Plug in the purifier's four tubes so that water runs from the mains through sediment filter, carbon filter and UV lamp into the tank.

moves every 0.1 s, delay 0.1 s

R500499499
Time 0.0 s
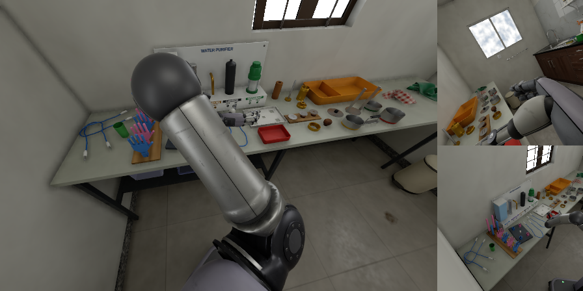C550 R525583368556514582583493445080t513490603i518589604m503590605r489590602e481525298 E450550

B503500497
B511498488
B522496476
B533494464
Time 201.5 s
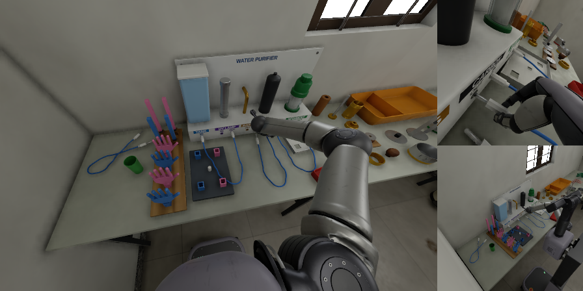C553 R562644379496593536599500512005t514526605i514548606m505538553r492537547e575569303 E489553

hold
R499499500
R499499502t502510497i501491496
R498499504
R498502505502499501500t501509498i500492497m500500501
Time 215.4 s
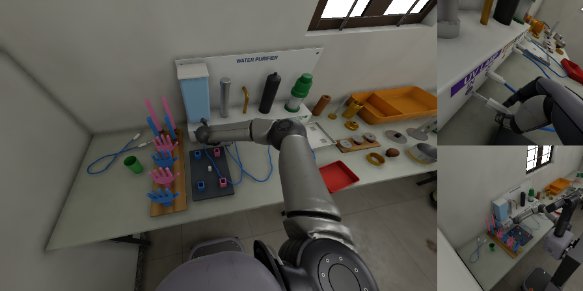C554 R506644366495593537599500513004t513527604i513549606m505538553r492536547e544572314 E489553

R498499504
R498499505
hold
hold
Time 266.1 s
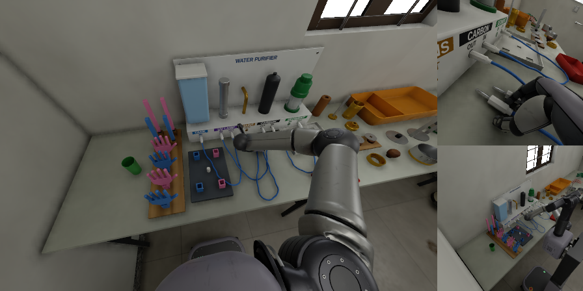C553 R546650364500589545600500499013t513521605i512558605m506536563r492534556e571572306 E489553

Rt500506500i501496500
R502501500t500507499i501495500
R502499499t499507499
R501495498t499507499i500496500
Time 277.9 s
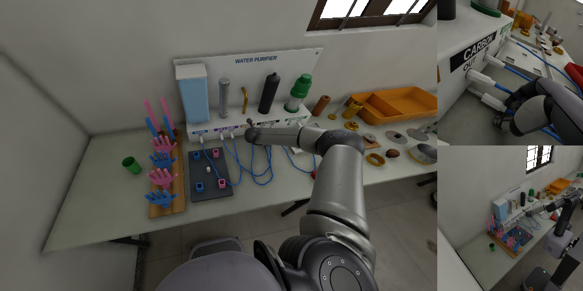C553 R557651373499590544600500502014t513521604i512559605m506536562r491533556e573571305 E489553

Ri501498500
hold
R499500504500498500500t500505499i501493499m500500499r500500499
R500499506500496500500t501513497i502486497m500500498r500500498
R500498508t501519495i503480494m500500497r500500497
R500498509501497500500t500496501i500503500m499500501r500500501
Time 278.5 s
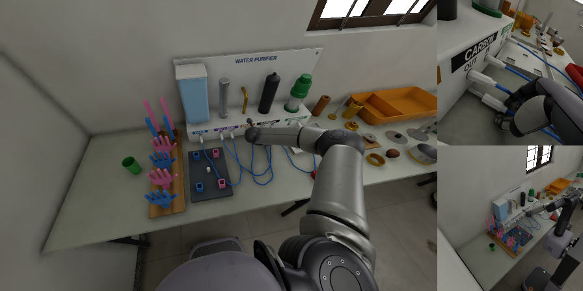C553 R558651373499590544600500503008t513525603i513555605m506536562r491533555e573571305 E489553

R500498509501498500500t499489503i499509502
R499499508t500487503i500510502m500500502
R499501506t500493501i500505501
Rt500497500
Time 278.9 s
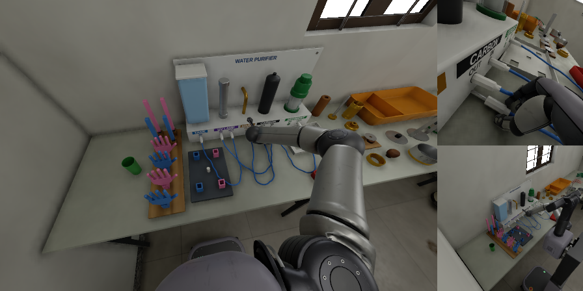C553 R558651375498590544600500505013t513522604i512559605m505536562r491533556e573571305 E489553

hold
Ri501500500
Ri501499500
hold
Ri502498500
hold
Ri502497500
hold
Ri501496500
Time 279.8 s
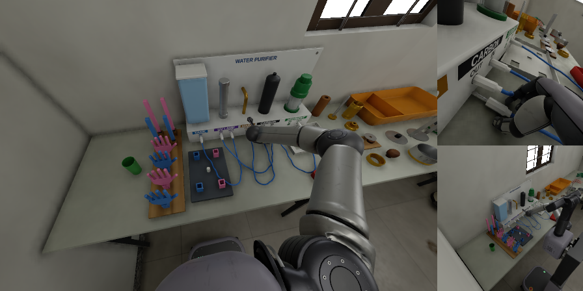C553 R559651376498590544600500505016t513520604i513560605m506536562r491533556e573571305 E489553

Rt500500501
hold
Rt500501500i501496500
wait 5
Rt499502500
hold
hold
Ri500497499
hold
hold
Ri501499500
hold
Rt500502500
hold
Ri501499500
hold
hold
hold
Rt500501499i501499499
hold
hold
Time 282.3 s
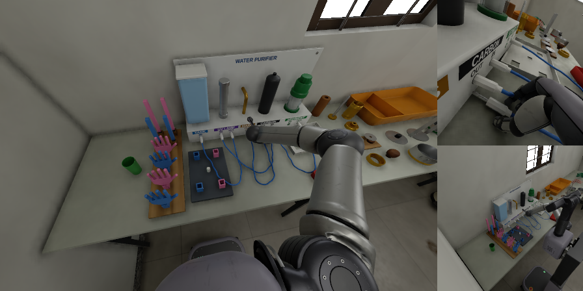C553 R558651376498590544600500505013t512521604i513557605m506536562r491533556e573571305 E489553

hold
Ri500500501
hold
Rt500501500
hold
hold
hold
Rt500501501
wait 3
Ri501499500
hold
hold
Rt500499500
hold
hold
Ri501498500
hold
hold
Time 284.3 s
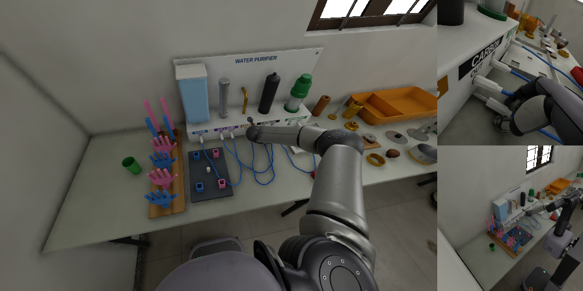C553 R559651376498590544600500505014t513521604i513558606m506536562r491533556e573571305 E489553

Rt500499499
hold
R498501501
R496500497
R493498491e506500497
R490495483e509498494
R488492478500499500500i500498499e510498493
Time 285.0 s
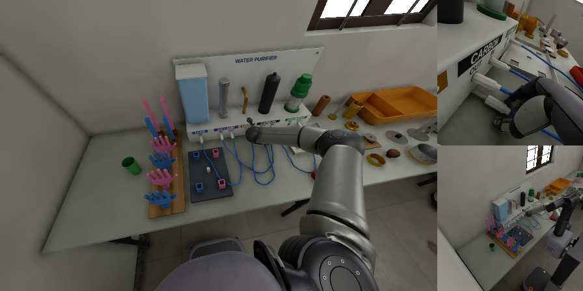C553 R558651374498590544600500505014t513520604i513558606m506536562r491533556e573571304 E489553

R488483476499497500500t500501501
R491476475498495500500i499500500
R495468477497493500500
R497464479496492499500
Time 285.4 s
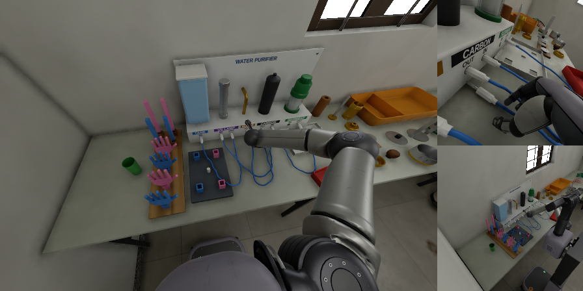C553 R554646366496590543600500509013t513521605i513557605m506536562r491533556e578570301 E489553

R498468484496493499500i500501500
R498476489497495499500
R499486494
R499494497499498500500
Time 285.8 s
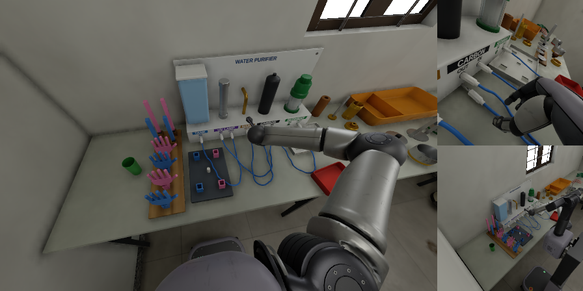C553 R554636361494592539599500516013t513521605i513558605m506536562r491533556e583565296 E489553

R500497498500499500500
R499499499
R499499499
hold
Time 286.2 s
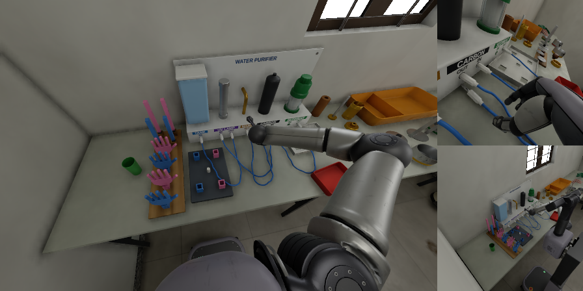C553 R554635361493592539598500518013t513521605i513558605m506536562r491533556e585564295 E489553

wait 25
R499501500500503500500t500504500i500497500
R500502500500506500500t500504499
R500505500501511500500t500511497i501490498m500500498r500500498
R500508501501515500500t500503499i500498499m499500500r501500500
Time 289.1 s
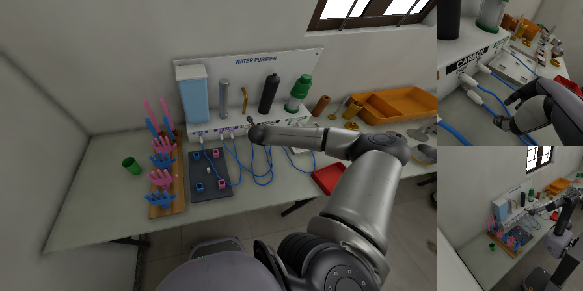C553 R554636361494592539599500515010t513523605i513556605m506536562r491533556e584564296 E489553

R500510501501519500500t500508498i501492498m500500499r500500499
R500511502501521500500t499496501i499502501m500500501r500500501
R500511502502522500500t500502499i500496499r500501500
R500512502502522500500t500495501i499504501r500500501
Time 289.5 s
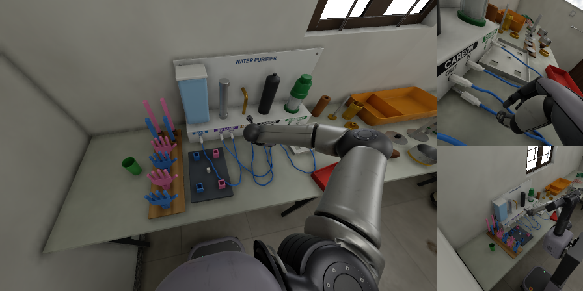C553 R554639362502592540600500495000t513530603i514550604m505536561r492533555e579566300 E489553

R500513502502521500500t500497501
R500513502501520500500
R502513503501515500500
R503514504500510499500
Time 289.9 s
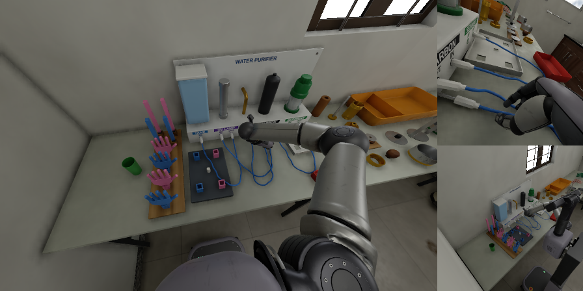C553 R555643363512591540596500471006t512526604i513553605m505536562r492534556e572569305 E489553

R505515506
R505515506500502500500
R505513506
R504511505
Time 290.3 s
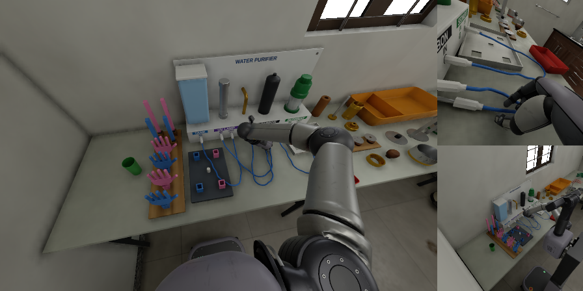C553 R557648364516591539593500462007t512525604i513553605m505536562r492533556e568572307 E489553

R502507503
hold
R500501500
hold
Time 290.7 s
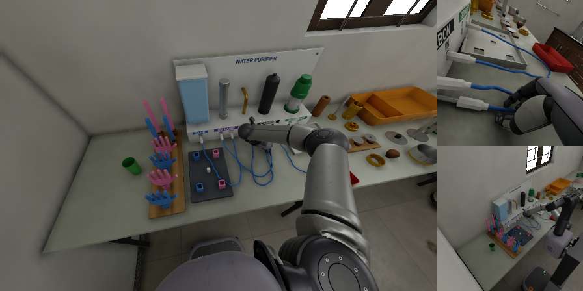C553 R558651366516591539593500462007t513526604i513553605m505536562r492533556e567574308 E489553

hold
R499501499t500503500i500497500
R498501499t500504500
Ri500496500
Rt500504500i501496500
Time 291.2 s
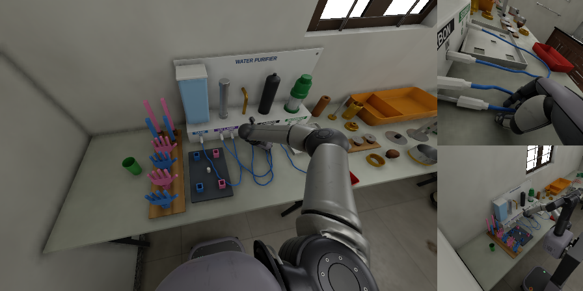C553 R558651366515591539593501462005t513527604i513552605m505536562r492533556e568574308 E489553

Rt499504500i500496500
Rt499504500i500496500
R499501497500498499500t499505500i500496500
R497501494500495499500t499506499i500496500
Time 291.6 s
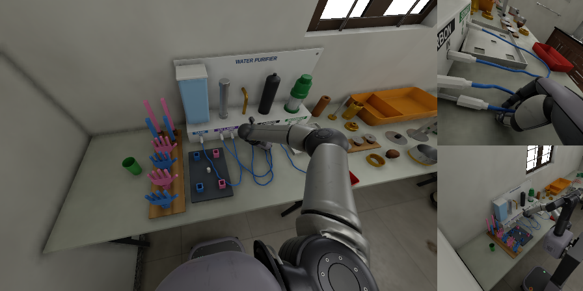C553 R557651366515591539593501462001t513529605i513548605m505536562r492533556e567574308 E489553

R493500489500491500500t499507499i501495499e510499495
R490500483500487500500t498508499i501494499e515497492
R487499480500483500500t498506499i500497499e515496492
R486498479500481500500t498507498i501493498r500500499e516495491
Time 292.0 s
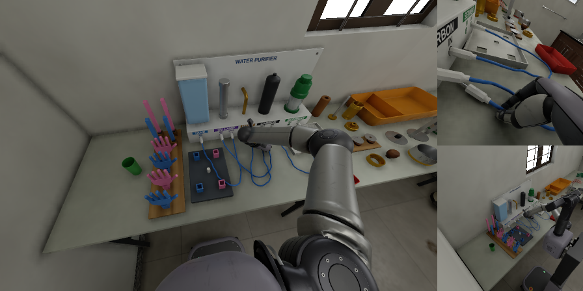C553 R556651363512590541595500470000t515531605i514546606m505536562r492533556e570573306 E489553

R488498478499480500500t499513496i502487496m500500498r500500498
R491499478499480500500t500518494i503485494m500500497r500500497
R495499478500480500500
R498500479500481500500m500500497r500500498
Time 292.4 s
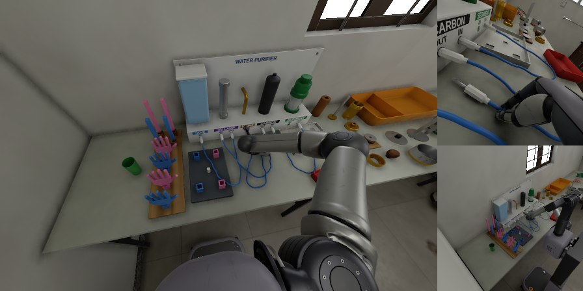C553 R552651357503591542600500492000t514531606i514545606m505536561r492534554e576571303 E489553

R500500483500485500500t499513496i502488496m500500497r500500498
R500500487500489500500t499511496i502489496r500500498
Rt499509497i502490497m500500497r500500498
R499500496500497500500m500501498r500501498
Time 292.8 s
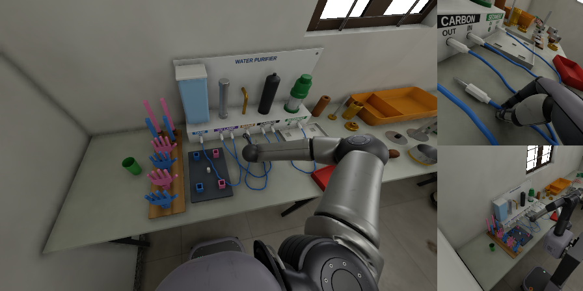C553 R551651351495591542599500511000t514532606i514546606m505536557r492534552e582570298 E489553

Rt499510497
Rr500501499
Rm500500501
Rt498512496i501490496
